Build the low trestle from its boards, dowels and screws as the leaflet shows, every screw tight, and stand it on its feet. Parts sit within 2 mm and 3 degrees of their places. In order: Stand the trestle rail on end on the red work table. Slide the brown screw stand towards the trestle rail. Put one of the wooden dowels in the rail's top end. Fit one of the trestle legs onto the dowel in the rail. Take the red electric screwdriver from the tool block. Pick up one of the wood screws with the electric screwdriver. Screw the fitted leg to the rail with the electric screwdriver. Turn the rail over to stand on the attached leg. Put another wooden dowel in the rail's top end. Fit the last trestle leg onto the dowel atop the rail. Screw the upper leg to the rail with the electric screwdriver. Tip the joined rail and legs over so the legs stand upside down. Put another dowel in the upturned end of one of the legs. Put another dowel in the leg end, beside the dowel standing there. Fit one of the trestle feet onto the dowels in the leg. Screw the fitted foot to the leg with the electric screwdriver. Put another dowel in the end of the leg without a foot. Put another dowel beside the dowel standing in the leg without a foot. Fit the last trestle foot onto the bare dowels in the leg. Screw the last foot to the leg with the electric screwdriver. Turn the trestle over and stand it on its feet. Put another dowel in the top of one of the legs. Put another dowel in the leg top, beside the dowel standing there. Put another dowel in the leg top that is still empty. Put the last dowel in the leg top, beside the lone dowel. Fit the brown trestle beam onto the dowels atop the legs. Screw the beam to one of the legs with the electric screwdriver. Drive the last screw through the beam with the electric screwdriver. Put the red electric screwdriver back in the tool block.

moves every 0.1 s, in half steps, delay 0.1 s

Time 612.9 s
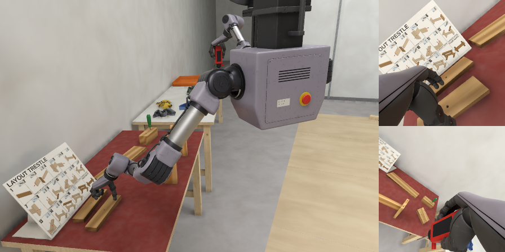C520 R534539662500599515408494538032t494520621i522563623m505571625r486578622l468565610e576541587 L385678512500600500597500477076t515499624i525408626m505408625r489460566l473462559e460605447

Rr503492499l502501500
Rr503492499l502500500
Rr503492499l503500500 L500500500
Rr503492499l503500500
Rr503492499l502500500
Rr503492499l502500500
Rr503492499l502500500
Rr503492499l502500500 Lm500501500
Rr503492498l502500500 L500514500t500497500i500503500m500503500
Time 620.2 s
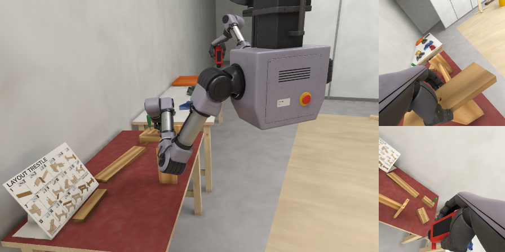C520 R534539662500599515408494538032t494520621i522563623m505571625r486578622l468566610e576541587 L455627570499600500485500401049t515486625i523422625m505422625r488457555l472460551e471618479

Rm501484494r504492499l502500500
Rm501484494r504492499l502500500
Rm501484494r504492498l502500500
Rm501484494r504492498l502500500
Rm501484494r504492499l502500500
Rm501484494r504492499l502500500
Rm501484494r504492499l502501500 L501502502
Rm501484494r504492499l502501500 L502510499500502500500
Rm501484494r504492499l502500500 L504518499501504502500
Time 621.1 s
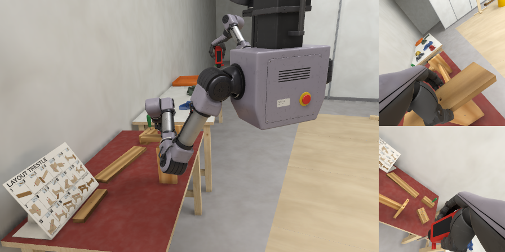C520 R534539662500599515408494538032t494520621i522563623m505571625r486578622l468566610e576541587 L455628570499600500485500401049t516486625i523422625m505422625r488457555l472460551e472618480

Rm501484494r504492499l502500500 L502518499
Rm501484494r504492499l502500500 L501514502
Rm501484494r504492498l502500500 L498508501
Rm501484494r504492498l502500500 L498506501
Rm501484494r504492499l502500500 L500506500
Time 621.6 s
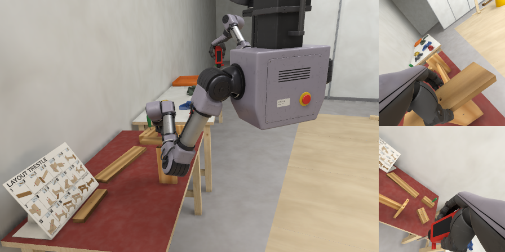C520 R534539662500599515408494538032t494520621i522563623m505571625r486578621l468566610e576541587 L455632570499600501483500401049t516486625i523422625m505422625r488457555l472460551e474620478

Rm501484494r504492499l502500500 L501506502
Rm501484494r504492499l502500500 L501506502
Rm501484494r504492499l502500500 L500508500
Rm501484494r504492499l502500500 L500510500
Rm501484494r504492499l502500500 L500512500
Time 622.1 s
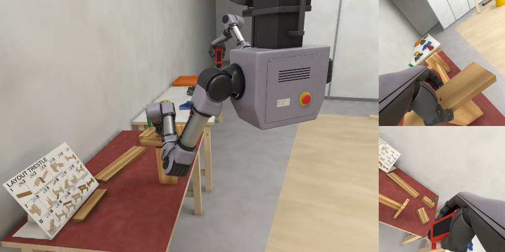C520 R534539662500599515408494538032t494520621i522563623m505571625r486578622l468565610e576541587 L455633570498600501483501401049t516486625i523422625m505422625r488457555l472460551e475620478

Rm501484494r504492498l502500500 L500512500
Rm501484494r504492498l502500500
Rm501484494r504492499l502500500
Rm501484494r504492499l502500500
Rm501484494r504492499l502500500
Rm501484494r504492499l502500500 L500516500
Rm501484494r504492499l502500500 L500520500
Rm501484494r504492499l502500500 L500524500t504450481i498525494m500524492
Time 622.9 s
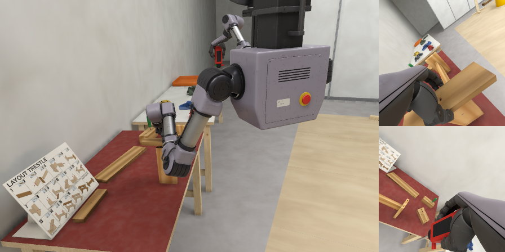C520 R534539662500599515408494538032t494520621i522563623m505571625r486578622l468565610e576541587 L455634570498600501483501401049t516487624i523422625m505422625r488457555l472460551e475620478

Rm501484494r504492498l502500499 L500526500
Rm501484494r504492498l502500499 L501530497
Rm501484494r504492499l502501500 L499532498
Rm501484494r504492499l502501500 L499534498
Rm501484494r504492499l502501500 L501534497
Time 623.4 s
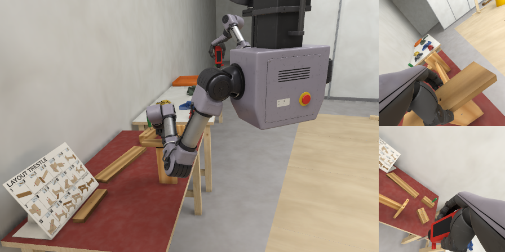C520 R534539662500599515408494538032t494520621i522563623m505571625r486578621l468565609e576541587 L455636570498600501483501401049t516487624i523423625m505423625r488457555l472460551e476621477

Rm501484494r504492499l502500500 L501532497
Rm501484494r504492499l502500500
Rm501484494r504492499l502500500
Rm501484494r504492498l502500500
Rm501484494r504492498l502500500
Rm501484494r504492499l502500500
Rm501484494r504492499l502500500 L501524497
Rm501484494r504492499l502501500 L501518497
Rm501484494r504492499l502501500 L501512497
Rm501484494r504492499l502501500 L501508497
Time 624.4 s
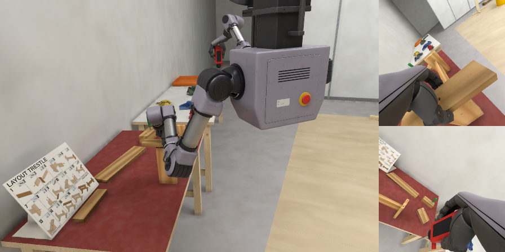C520 R534539662500599515408494538032t494520621i522563623m505571625r486578622l468565609e576541587 L455637571498600501483501401049t515488624i523423625m505424624r488457555l472460551e477621477

Rm501484494r504492499l502500500 L501508497t503465492i499516497m500515496
Rm501484494r504492498l502500500 L501506497t501492499i500504499m500504499
Rm501484494r504492498l502500500 Lt500501500i500499500m500501500
Rm501484494r504492499l502500500 Lm500500499
Rm501484494r504492499l502500500 Lt500501500m500500499
Rm501484494r504492499l502500500 Li500499500m500499500
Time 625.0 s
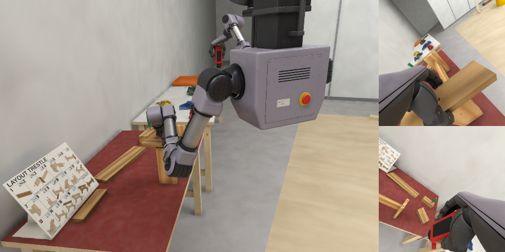C520 R534539662500599515408494538032t494520621i522563623m505571625r486578621l468565609e576541587 L455637570498600501484501401054t515490624i523421625m505421624r488457555l472460551e477621477

Rm501484494r504492499l502500500 Lt500503500i500497500m500497501
Rm501484494r504492499l502500500 Lt500505500i501493500m500493501r500502504l500501503
Rm501484494r504492499l502500500 Lt500506500i501489500m500488501r500501505l500501504
Rm501484494r504492498l502501500 Lt500506500i501489500m500489500r500500506l500501504
Rm501484494r504492498l502501500 Lt500505500m500492500r500501506l500501505
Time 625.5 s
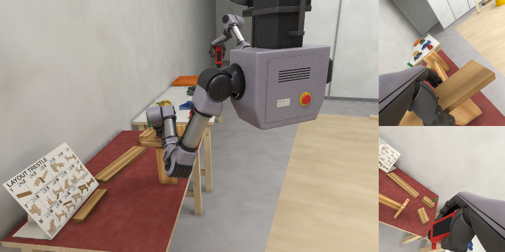C520 R534539662500599515408494538032t494520621i522563623m505571625r486578622l468565610e576541587 L455638570499600501483500401069t515495624i524411625m505411625r488458560l473461554e477621477

Rm501484494r504492498l502500500 Li500498500m500497500
Rm501484494r504492499l502500500 Lt500501500i500501500m500501500r500501503l500501503
Rm501484494r504492499l502500500 Li500501500
Rm501484494r504492499l502500500 L500498500m500501500r500500501
Rm501484494r504492499l502500500 Ll500500501
Rm501484494r504492499l502500500 L498498501
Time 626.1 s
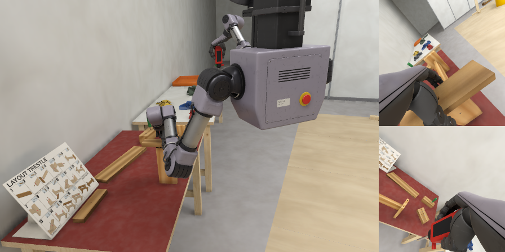C520 R534539662500599515408494538032t494520621i522563623m505571625r486578621l468565610e576541587 L455637570498600501483500401076t515499624i525408625m505408625r489460565l473462559e477621477

Rm501484494r504492499l502500500
Rm501484494r504492499l502501500
Rm501484494r504492498l502501500 L501500502
Rm501484494r504492498l502500500
Rm501484494r504492499l502500500 L500494500
Rm501484494r504492499l502500500 L500476500
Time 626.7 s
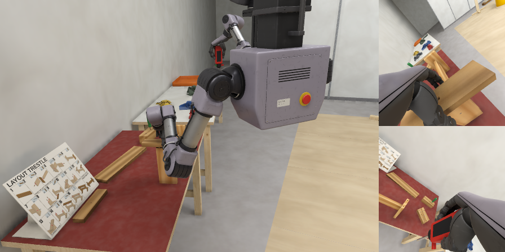C520 R534539662500599515408494538032t494520621i522563623m505571625r486578621l468566610e576541587 L455637570499600501483500401077t515499624i525408625m505408625r489460566l473462560e477621477

Rm501484494r504492499l502500500 L500458500
Rm501484494r504492499l502500500 L501442502
Rm501484494r504492499l502500500 L500442500
Rm501484494r504492499l502500500 L500452500
Rm501484494r504492498l502500500 L498472501
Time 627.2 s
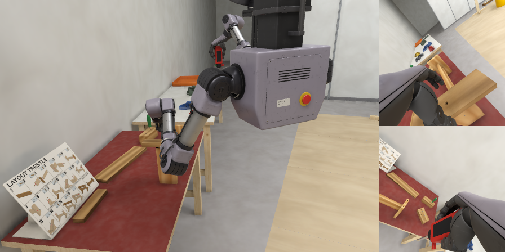C520 R534539662500599515408494538032t494520621i522563623m505571625r486578622l468565610e576541587 L455626570498600501483501401077t515499624i525408625m505408625r489460566l473462560e472618480

Rm501484494r504492498l502500500 L501488502
Rm501484494r504492498l502501500
Rm501484494r504492499l502501500
Rm501484494r504492499l502500500
Rm501484494r504492499l502500500 B501499502
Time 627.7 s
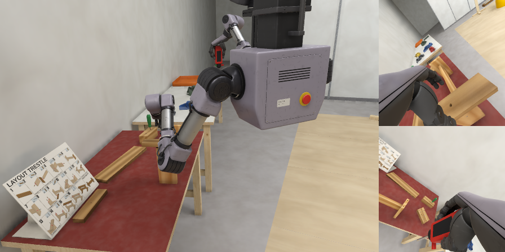C520 R534539662500599515408494538032t494520621i522563623m505571625r486578621l468566610e576541587 L455623570498600501483500401077t515499624i525408625m505408625r489460566l473462560e470617481

Rm501484494r504492499l502500500 B505494513
Rm501484494r504492499l502500500 B513486531
Rm501484494r504492499l502500500 B520478549
Rm501484494r504492499l502500500 B526473560
Rm501484494r504492498l502500500 B527472563
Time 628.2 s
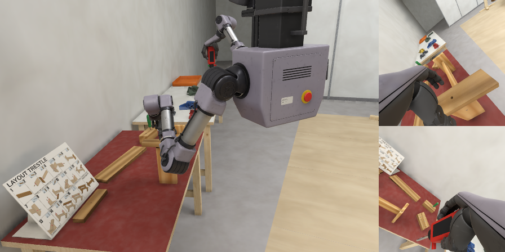C520 R521539665498599515404494529032t494520621i522563623m505571625r486578622l468565610e571541593 L451623566499600501493501400077t515499624i525408625m505408625r489460566l473462560e473617479

Rm501484494r504492498l502500500 B525474558
Rm501484494r504492499l502500500 B519479546
Rm501484494r504492499l501500500 B511487528
Rm501484494r504492499l501500500 B504494514
Rm501484494r504492499l501500500 B504491517
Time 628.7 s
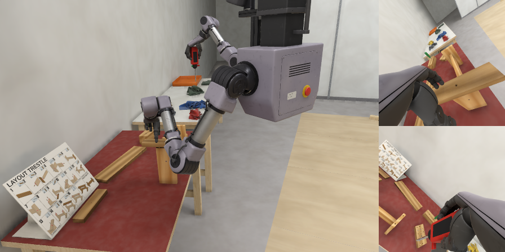C520 R498539668496599514401494513032t494520621i522563623m505571625r486578622l468565610e558541607 L445623559498600501510501400076t515499624i525408625m505408625r489460566l473462560e482617476

Rm501484494r504492499l501500500 B509482533
Rm501484494r504492498l501500500 B515472551
Rm501484494r504492498l501500500 B518466562
Rm501484494r504492499l501500500 B519465564
Rm501484494r504492499l501500500 B516469556
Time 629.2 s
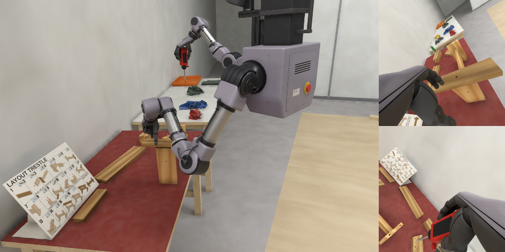C520 R480539666494599513400494497032t494520621i522563623m505571625r486578621l468565610e549541614 L444623550498600500525501403076t515499624i525408625m505408625r489460566l473462560e492617474

Rm501484494r504492499l501500500 B512477543
Rm501484494r504492499l501500500 B507487524
Rm501484494r504492499l501500500 B503493513
Rm501484494r504492498l501500500 B502489519
Rm501484494r504492498l501500500 B504478536
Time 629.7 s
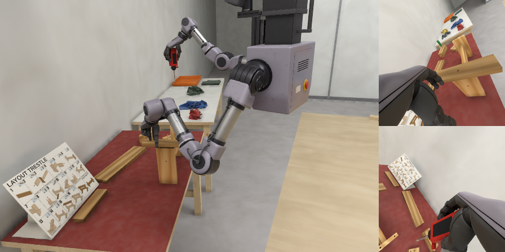C520 R466539663492599513401494486032t494520621i522563623m505571625r486578622l468565610e540541620 L444623544498600500536501407076t515499624i525408625m505408625r489460566l473462560e502617474

Rm501484494r504492499l501500500 B507467553
Rm501484494r504492499l501500500 B508461562
Rm501484494r504492499l501500500 B509461563
Rm501484494r504492499l501500500 B507467554
Rm501484494r504492499l501500500 B505475540
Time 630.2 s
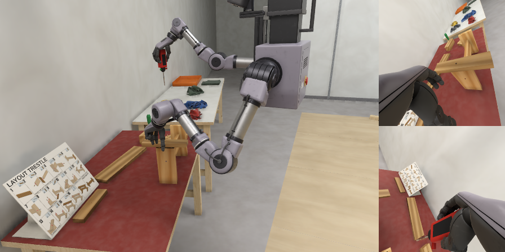C520 R450539653490599511406494467032t494520621i522563623m505571625r486578622l468565610e531541624 L452623532499600500553501415076t515499624i525408625m505408625r489460566l473462560e520617474

Rm501484494r504492498l501500500 B502487521
Rm501484494r504492498l501500500 B501492513
Rm501484494r504492498l501500500 B499488521
Rm501484494r504492499l501500500 B498477539
Rm501484494r504492499l501500500 B498467553
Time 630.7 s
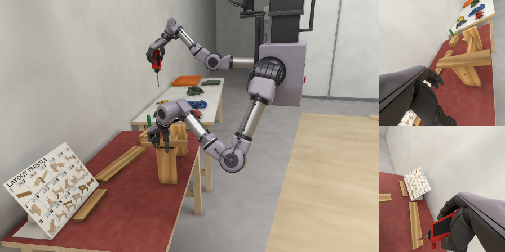C520 R443539646489599510409494458032t494520621i522563623m505571625r486578621l468565610e526541626 L456622526498600499561501421076t515499624i525408625m505408625r489460566l473462560e530617476

Rm501484494r504492499l501500500 B499461561
Rm501484494r504492499l501500500 B499461562
Rm501484494r504492499l501500500 B498466555
Rm501484494r504492499l501500500 B498476539
Rm501484494r504492498l501500500 B499488519
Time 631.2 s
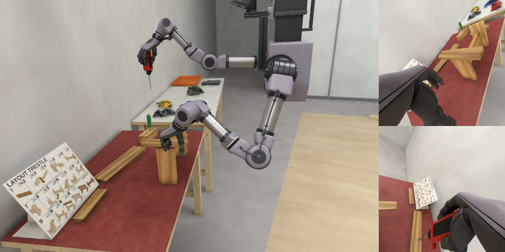C520 R434539630488599508419494441032t494520621i522563623m505571625r486578622l468565610e519541627 L471623515499600499576501435076t515499624i525408625m505408625r489460566l473462560e553617480

Rm501484494r504492498l501500500 B499493512
Rm501484494r504492499l501500500 B496488522
Rm501484494r504492499l501500500 B492477541
Rm501484494r504492499l501500500 B489467556
Rm501484494r504492499l501500500 B488463562
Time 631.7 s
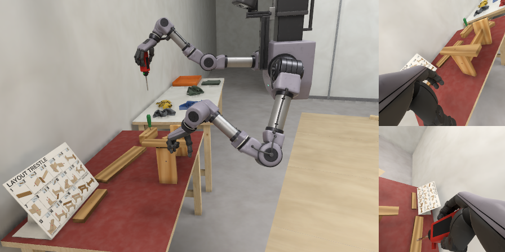C520 R432539620487599506426494433032t494520621i522563623m505571625r486578622l468565610e517541626 L480623509499600499582500442076t515499624i525408625m505408625r489460566l473462560e565617483

Rm501484494r504492499l501500500 B488463562
Rm501484494r504492498l501500500 B490469553
Rm501484494r504492498l501500500 B493478538
Rm501484494r504492498l501500500 B496490519
Rm501484494r504492499l501500500 B496494513
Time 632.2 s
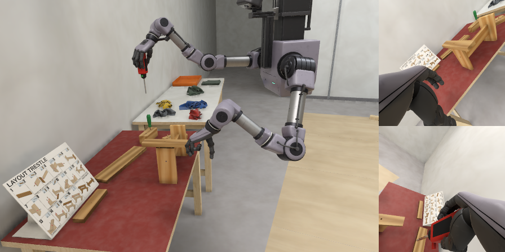C520 R432539603486599504439494421032t494520621i522563623m505571625r486578621l468565610e515541624 L500623503499600499591501458076t515499624i525408625m505408625r489460566l473462560e589617493

Rm501484494r504492499l501500500 B492489523
Rm501484494r504492499l501500500 B486478543
Rm501484494r504492499l501500500 B481470557
Rm501484494r504492499l501500500 B479467563
Rm501484494r504492499l501500500 B479468560
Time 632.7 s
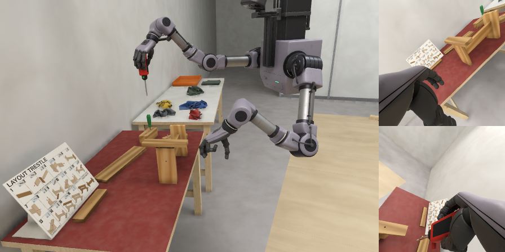C520 R437539589486599502450494414032t494520621i522563623m505571625r486578622l468565610e516541621 L518623498499600499596501471076t515499624i525408625m505408625r489460566l473462560e605617499

Rm501484494r504492498l501500500 B483474550
Rm501484494r504492498l501500500 B488482534
Rm501484494r504492499l501500500 B495492517
Rm501484494r504492499l501500500
Rm501484494r504492499l501500500
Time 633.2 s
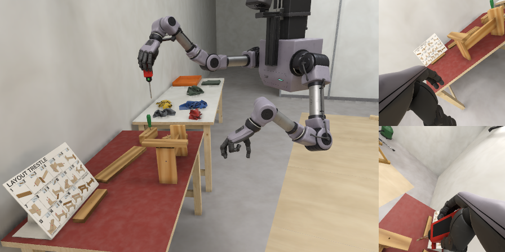C520 R444539576485599500462494408032t494520621i522563623m505571625r486578622l468566610e519541618 L536623498499600499599501483076t515499624i525408625m505408625r489460566l473462560e626617512

Rm501484494r504492499l501500500
Rm501484494r504492499l501500500
Rm501484494r504492498l501500500
Rm501484494r504492498l501500500
Rm501484494r504492498l501500500
Rm501484494r504492499l501500500
Rm501484494r504492499l501500500
Rm501484494r504492499l501500500
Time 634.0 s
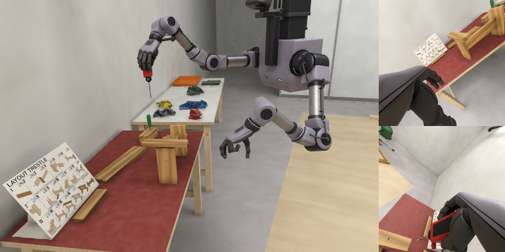C520 R444539576485599500462494408032t494520621i522563623m505571625r486578621l468566610e519541618 L536623497499600499599500483076t515499624i525408625m505408625r489460566l473462560e625617511

R496506508500504500500m501484494r504492499l501500500
R491520522500508500500m501484494r504492499l501500500
R486540543500516500500m501484494r504492499l501500500
R479558561500522500500m501484494r504492498l501500500
R478568574500528500500m501484494r504492498l501500499
R481570577500528500500m501484494r504492499l501500499
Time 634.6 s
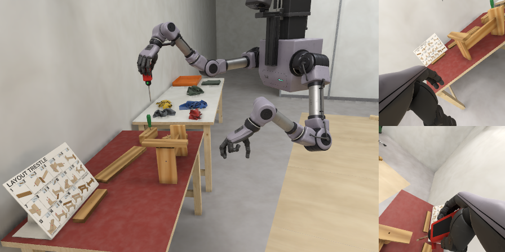C520 R441547584485599501452494412032t494520621i522563623m505571625r486578622l468566610e518551621 L536623497499600499599500483076t515499624i525408625m505408625r489460566l473462560e625617511

R486572584500530500500m501484494r504492499l501500500
R490572584500528500500m501484494r504492499l501500500
R494570585500528500500m501484494r504492498l501500500
R497570586500528500500m501484494r504492499l501500500
R499568585502528499500m501484494r504492499l501501500
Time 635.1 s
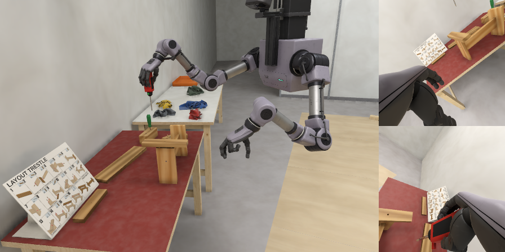C520 R438566606486599504432493427032t494520621i522563623m505571625r486578622l468565609e518572631 L536623497499600499599500483076t515499624i525408625m505408625r489460566l473462560e625617511

R503566586501528497500m501484494r504492499l501500500
R504566588501528497500m501484494r504492498l501500500
R506568587502528499500m501484494r504492498l501500500
R506566587500526500500m501484494r504492498l501500500
R508566586500526500500m501484494r504492499l501500500
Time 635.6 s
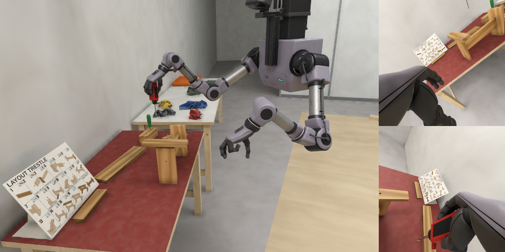C520 R439584628489599507415494447032t494520621i522563623m505571625r486578621l468565609e523590645 L536623497499600499599501483076t515499624i525408625m505408625r489460566l473462560e625617511

R508566588502528499500m501484494r504492499l501500500
R508566588502528499500m501484494r504492499l501500500
R510564586502528499500m501484494r504492499l501500500
R510566588502528499500m501484494r504492499l501500500
R512566587502528499500m501484494r504492499l501500500
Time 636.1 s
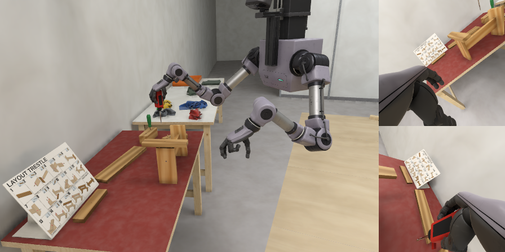C520 R441602651491599510405495469032t494520621i522563623m505571625r486578622l468565609e532602663 L536623497499600499599501483076t515499624i525408625m505408625r489460566l473462560e625617511

R511566590502526499500m501484494r504492498l501500500
R513566589501528502500m501484494r504492498l501500500
R513566589501528502500m501484494r504492498l501500500
R514564586500526500500m501484494r504492499l501500500
R513564589502526499500m501484494r504492499l501500500
